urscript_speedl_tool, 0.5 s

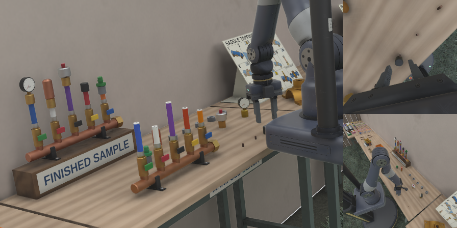R 257 506 1839, 1 100 -1, 96 0 29, 48. Base. Camera 562, -3 24 97, 99 13 0

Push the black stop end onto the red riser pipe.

speedl(in_tool([0.000, -0.005, 0.053, -0.01, 0.02, 0.00]), a=5)
rq_move(144)
set_base([0.000, 0.000, 0.000])
